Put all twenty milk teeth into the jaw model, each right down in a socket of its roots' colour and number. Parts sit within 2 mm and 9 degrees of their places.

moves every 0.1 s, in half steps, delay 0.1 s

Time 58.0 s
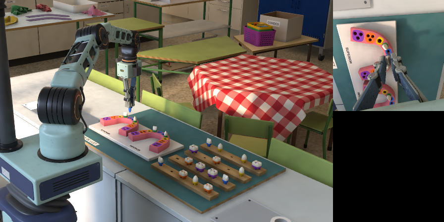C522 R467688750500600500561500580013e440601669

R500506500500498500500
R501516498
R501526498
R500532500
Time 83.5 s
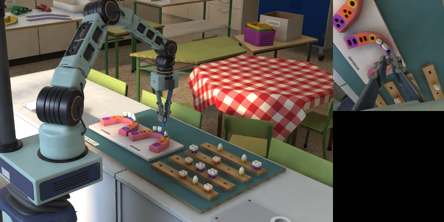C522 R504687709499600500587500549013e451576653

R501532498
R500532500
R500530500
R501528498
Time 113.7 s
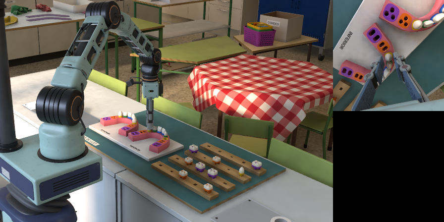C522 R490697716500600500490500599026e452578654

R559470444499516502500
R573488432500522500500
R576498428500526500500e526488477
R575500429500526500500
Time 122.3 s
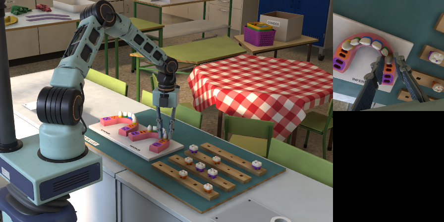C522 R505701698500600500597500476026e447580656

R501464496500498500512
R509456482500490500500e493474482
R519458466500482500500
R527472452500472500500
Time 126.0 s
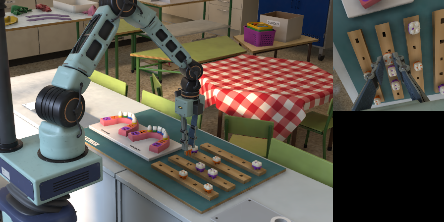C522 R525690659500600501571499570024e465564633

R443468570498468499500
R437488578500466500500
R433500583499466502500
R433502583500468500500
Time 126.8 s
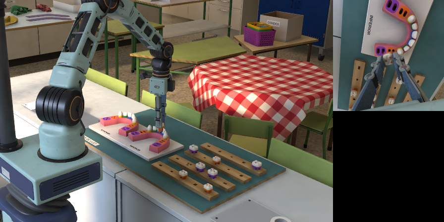C522 R498684692500600499528501596024e451563639

R433502580502468501500
R435500581500466500500
R433500583500466500500e476528534
R435500581503468500500e475530536
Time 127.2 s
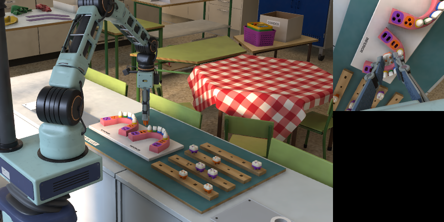C522 R484684710500600499503501600024e447567645

R435502581503468500500
R433500580502466501500
R433500583502466501500
R435502581502468501500
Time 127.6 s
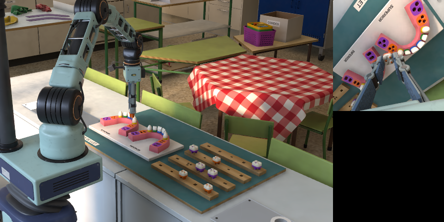C522 R469684728500600499478501598024e442574653

R434502578502468501500
R438502576501470498500
R447504565501478498500
R457508553502486501500
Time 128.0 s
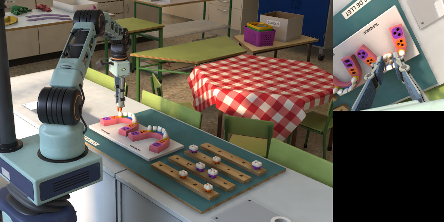C522 R456684744500600499457501590024e439586662

R473510535
R485510519502498501500
R494506508
R499502502
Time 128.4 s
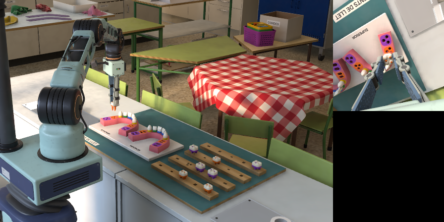C522 R450686751500600500453500588024e437596667

hold
hold
R501512498
R501524498
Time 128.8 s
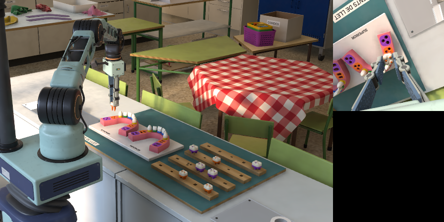C522 R450687751500600500453500588024e437596667

R500534500
R500534500
R500530500
R500526500e492512507
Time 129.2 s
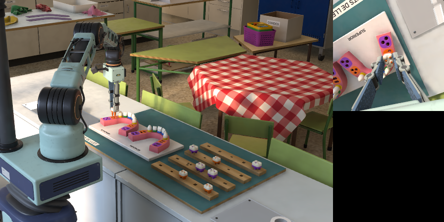C522 R451694751500600500453500588024e437598668

R500524500
R500522500
R501518498
R501512498
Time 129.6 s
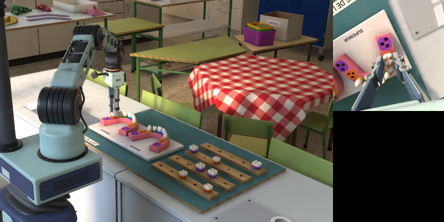C522 R450699751500600500453500588024e436601669

R501506498
hold
hold
R500502500498500499510
R500502500498500499509
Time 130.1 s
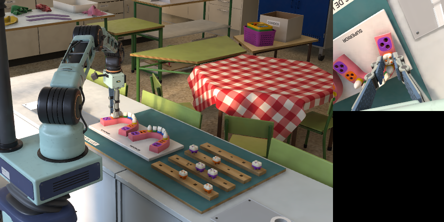C522 R450700751499600500453499588024e436601669

hold
hold
R500500500
hold
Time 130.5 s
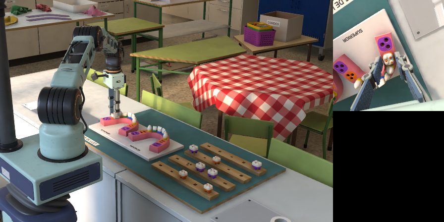C522 R451700751500600500453500588033e436602669

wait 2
R500484500
R504468498500500500505
R521456483500504500500
R541456463500508500500
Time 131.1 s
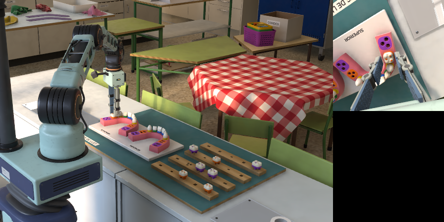C522 R451697751500600500453500588035e436600669

R562468447500518500500
R573488435500526500500
R580498430500530500500
R581498428499530502500
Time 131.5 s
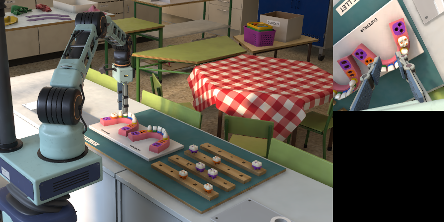C522 R463691740500600500464500593038e441587662

R578498429499530502500e524466473
R580500430498532499500
R578500432498532499500
R578500432498530499500
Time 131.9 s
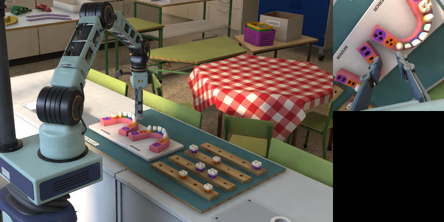C522 R480690725500600500487500599038e447578655

R580500430498530499500
R578500429500530500500
R577500430500530500500
R577500430498532499500e528492481
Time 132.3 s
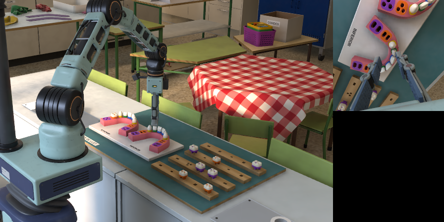C522 R497690709500600500510500600038e454573649

R578500432498532499500e526496482
R578498432500530500500e530498480
R578500429500530500500e533498480
R578500429500530500500e536502483
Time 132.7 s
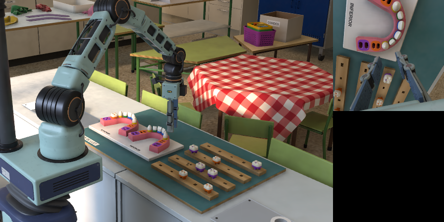C522 R514690694500600500533500594038e461572644

R580500430498530499500
R580500430498532499500
R578500432500532500500
R578500432500530500500
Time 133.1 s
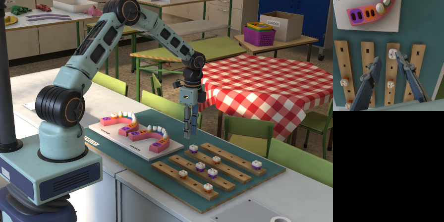C522 R529690681500600500551500586038e469573640

R575506432500530500500
R570512436498528499500
R555528452498520499500e534528496
R535540469500512500500e528530504
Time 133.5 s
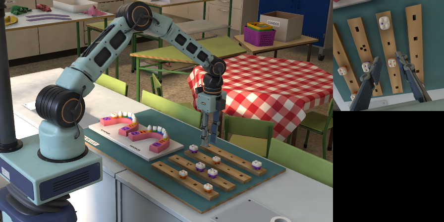C522 R548692664500600500572500570038e478576635

R518538483
R508524493500502497500
R499512502
R499504502
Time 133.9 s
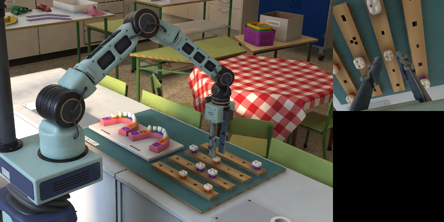C522 R553699659500600500576500565038e483581636

R500500500500500500500
hold
hold
R502506501
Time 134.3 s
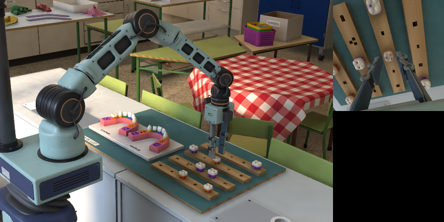C522 R552699660500600500576500565038e483582636

R503514500
R503520500
R500522500
R500516500
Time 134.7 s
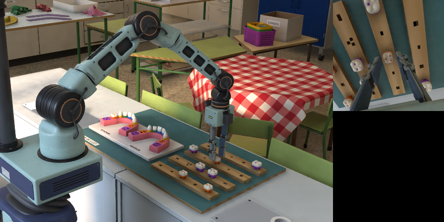C522 R553703660500600500576500565038e484583637

R500508500500500500479
R500504500
hold
R500502500
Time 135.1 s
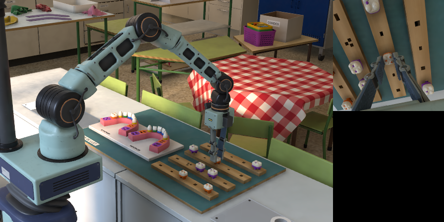C522 R553704660500600500576500565024e485584637

hold
hold
R500488500500500500504
R499468502
R496436505500508500500
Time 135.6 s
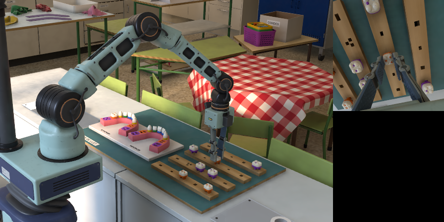C522 R553703660500600500576500565024e484584637

R487416510500516500500
R469418527500524500500
R450438542499532502500
R434466555499536502500e441478527
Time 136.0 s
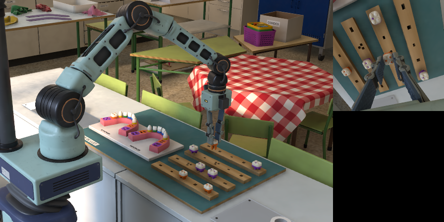C522 R548687664500600500584500554024e478575635

R424488562500536500500e439486533
R420500564500536500500e440490532
R421500566500536500500
R421500566500536500500
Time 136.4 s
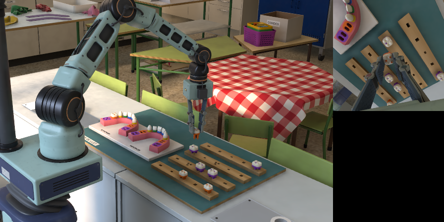C522 R534684675500600500595500532024e465571642

R420500564500536500500
R420500564502536501500
R421500566502536501500
R421500566500536500500e445510528
